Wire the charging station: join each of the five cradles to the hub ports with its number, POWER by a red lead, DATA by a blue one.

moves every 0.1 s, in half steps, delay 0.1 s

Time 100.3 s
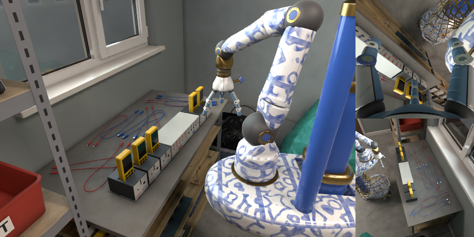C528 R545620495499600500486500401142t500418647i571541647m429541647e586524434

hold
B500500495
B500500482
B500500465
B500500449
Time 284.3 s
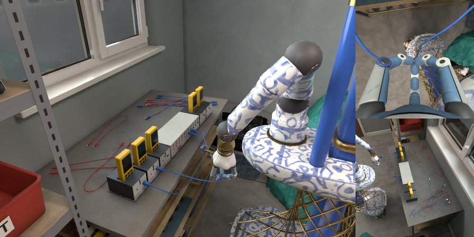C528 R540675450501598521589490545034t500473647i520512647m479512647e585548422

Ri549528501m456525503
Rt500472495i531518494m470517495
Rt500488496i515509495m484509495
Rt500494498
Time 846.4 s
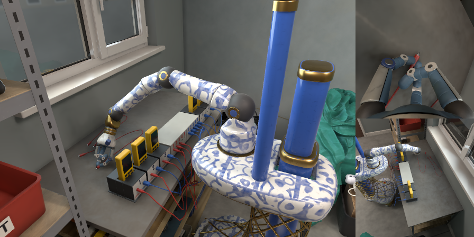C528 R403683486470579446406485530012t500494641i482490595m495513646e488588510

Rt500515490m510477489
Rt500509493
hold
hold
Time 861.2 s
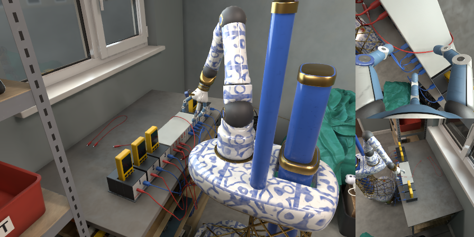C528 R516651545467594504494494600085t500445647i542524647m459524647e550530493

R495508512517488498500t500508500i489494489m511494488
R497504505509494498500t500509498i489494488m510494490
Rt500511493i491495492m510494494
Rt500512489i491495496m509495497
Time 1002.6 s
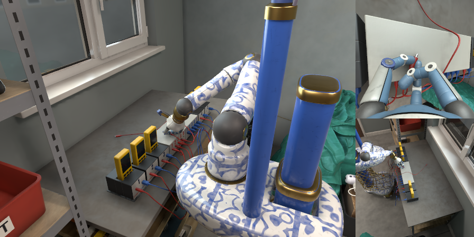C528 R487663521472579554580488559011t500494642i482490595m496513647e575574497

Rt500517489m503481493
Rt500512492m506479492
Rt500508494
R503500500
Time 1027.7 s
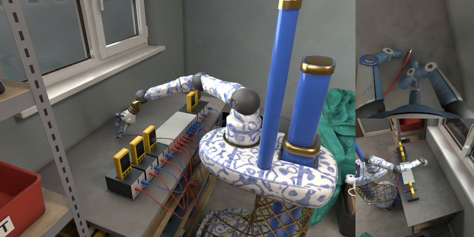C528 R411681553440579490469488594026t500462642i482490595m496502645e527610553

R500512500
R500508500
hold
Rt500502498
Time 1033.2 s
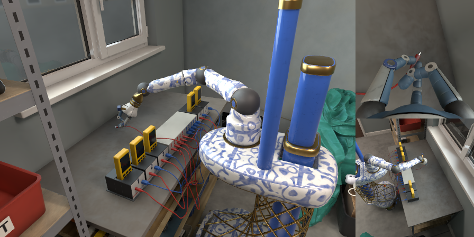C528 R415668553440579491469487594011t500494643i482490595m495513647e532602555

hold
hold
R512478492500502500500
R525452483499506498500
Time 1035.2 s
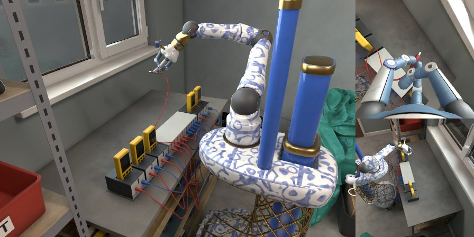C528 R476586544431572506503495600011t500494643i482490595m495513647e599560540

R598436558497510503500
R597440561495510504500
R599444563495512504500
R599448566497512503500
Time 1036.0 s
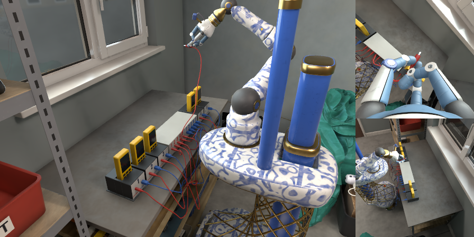C528 R519564572429569513519501598011t500494643i482490595m495513647e620571532

R602476576497512503500
R603482577495512504500
R605486576495512504500
R605494576494512502500
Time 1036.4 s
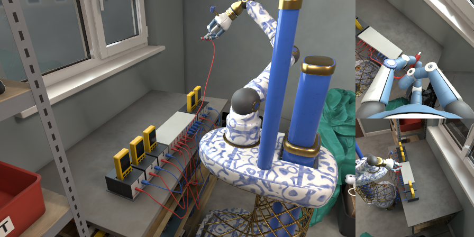C528 R541560587428568517527504596011t500494643i482490595m495513647e623574531

R603504577493510504500e501488492
R602518576493510504500e499488493
R591548566490510503500
R573580554484508503500
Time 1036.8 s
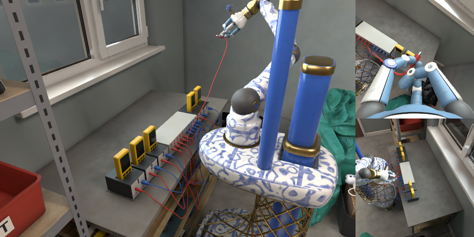C528 R563564603427566517533512593011t500494643i482490595m495513647e623574531

R546606535480504504500
R519620513481500506500
R500626500483498504500
R492626494481498503500
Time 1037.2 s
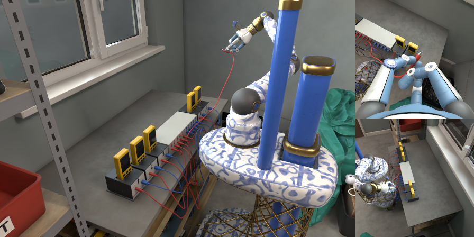C528 R568589607425565509533526591011t500494643i482490595m495513647e627590532

R487624488480496501500
R483624486482496500500
R480624486480496499500
R480624483480496499500
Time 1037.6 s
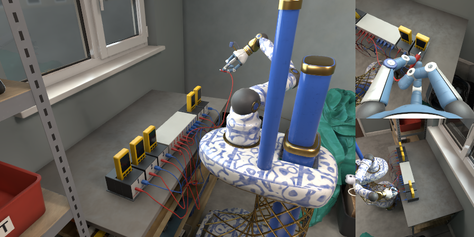C528 R565617603424565497531540586011t500494643i482490595m495513646e630605531

R479622481480496499500
R479622481480498501500
R477622483483498504500
R477622483484498506500
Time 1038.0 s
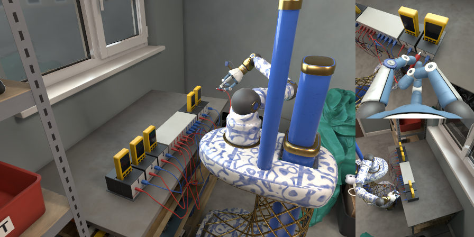C528 R560644599423562486528552580011t500494643i482490595m495513646e628620531

R479614484485498505500e489546496
R479604484487498506500e492524499
R485584486490498506500e493514504
R488562492493498504500e491514502
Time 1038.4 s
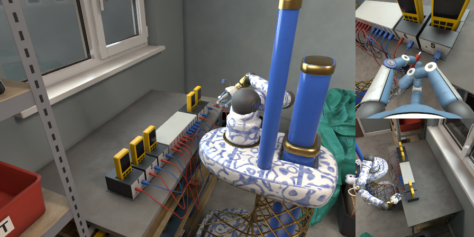C528 R556666596420556479523562575011t500494643i482490595m495513646e626628530

R483536502497500500500
R478516508e489496515
R479504510e492486515
R485500507e495486512
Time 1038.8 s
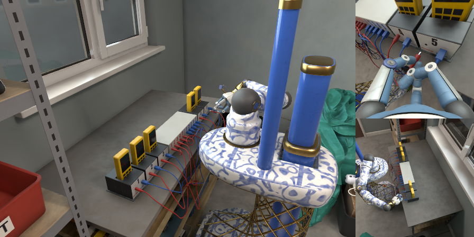C528 R552672597420556478523563574011t500494643i482490595m495513646e624628533

R491500505e497492508
hold
R500498500
hold
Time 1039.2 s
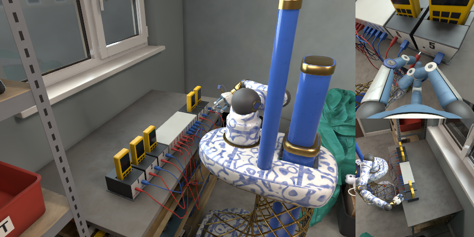C528 R550672597420556478523563574011t500494643i482490595m495513646e623627534

R500500500
R494508502499496498500
R490514503497492497500
R488510505497494497500
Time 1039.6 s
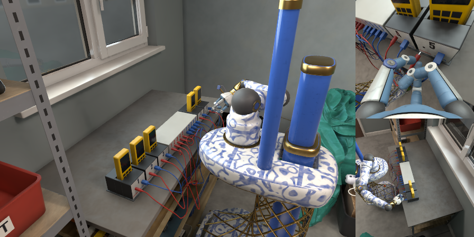C528 R550673598421557475522563574011t500494643i482490595m495513646e621627536

R490502506
R493500504
R494500502
hold
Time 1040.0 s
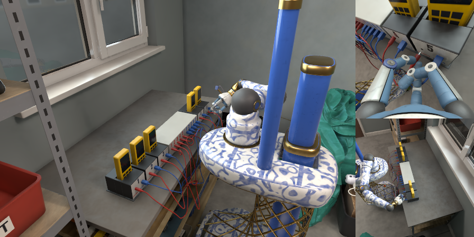C528 R548674599422557474522563574011t500494643i482490595m495513646e619627538

hold
hold
hold
hold
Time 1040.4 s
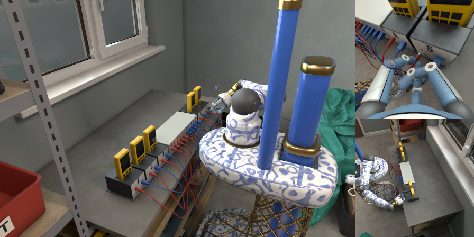C528 R548674599422557474522563574011t500494643i482490595m495513646e619627538

hold
hold
hold
hold
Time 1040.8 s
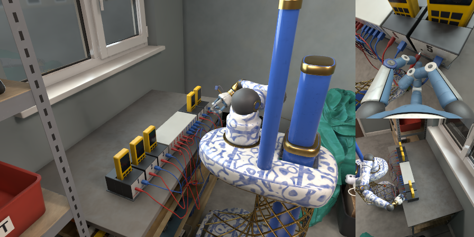C528 R548674599422557474522563574011t500494643i482490595m495513646e619627538

hold
hold
R497500503502498499500
R494500502500496497500
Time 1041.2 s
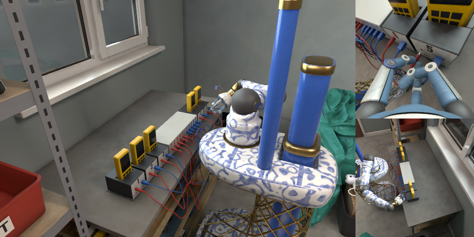C528 R548674599422557474521563575011t500494643i482490595m495513646e619626538

R494500502
R494500502500500500500
R494500502
R494500502
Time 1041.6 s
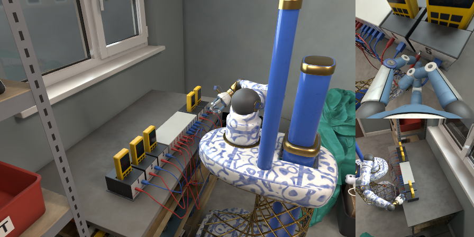C528 R546674599423558473521563575011t500494643i482490595m495513646e618626539

hold
hold
hold
hold
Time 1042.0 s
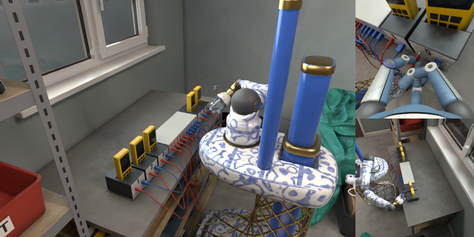C528 R546674599423558473521563575011t500494643i482490595m495513646e618626539

hold
hold
hold
hold
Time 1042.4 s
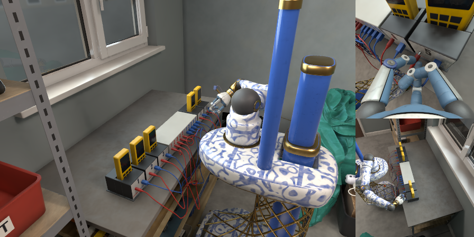C528 R546674599423558473521563575011t500494643i482490595m496513646e618626539

hold
hold
hold
hold
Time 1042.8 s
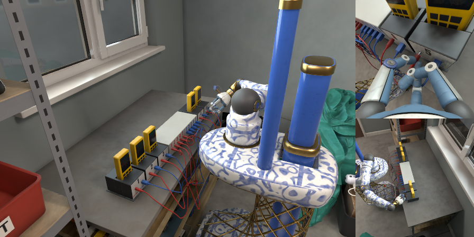C528 R546674599423558473521563575011t500494643i482490595m496513646e618626539

hold
R498498501
R497498503
R494498502
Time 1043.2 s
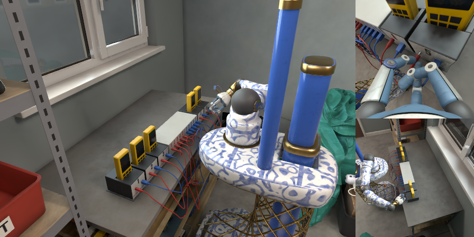C528 R546673600423558473521563575011t500494643i482490595m496513646e618626540

R493500504501498502500
R494502505503496503500
R493502504501496504500
hold
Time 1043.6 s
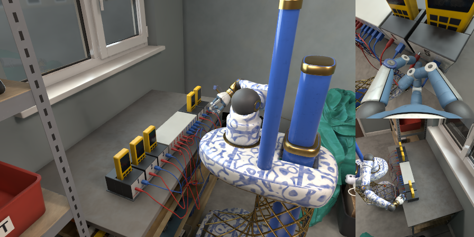C528 R546674600423557472518563576011t500494643i482490595m495513646e616627540

hold
R494500502
hold
hold
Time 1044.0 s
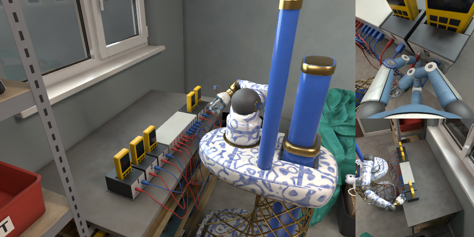C528 R546674600422556472518563576011t500494643i482490595m495512646e616627541

hold
hold
hold
R493498501500504497500
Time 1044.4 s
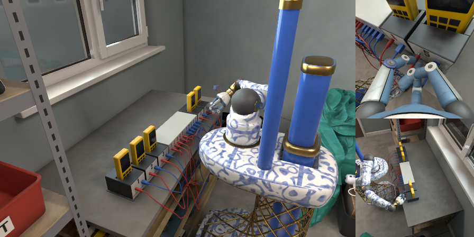C528 R546674600422556472518563576011t500494643i482490595m495512646e616627541

R490496501498506494500
R489496502
R488498505500502500500
R490500503
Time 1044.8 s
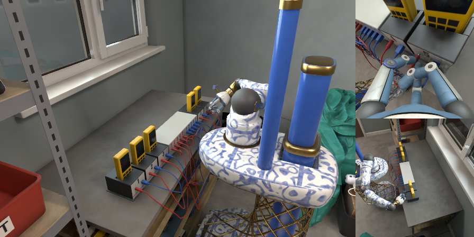C528 R545673600423558473522563574011t500494643i482490595m495512647e617626540

hold
hold
hold
hold
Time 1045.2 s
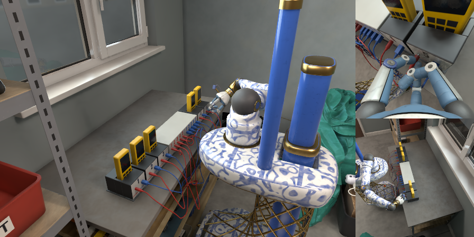C528 R545673600423558473522563574011t500494643i482490595m494512647e617626540

hold
hold
hold
hold
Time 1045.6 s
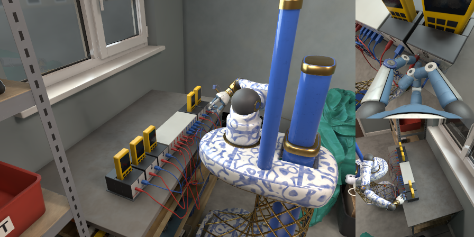C528 R545673600423558473522563574011t500494643i482490595m494512647e617626540

R491500502501496504500
R491500502504492507500
R490500503504494507500
hold
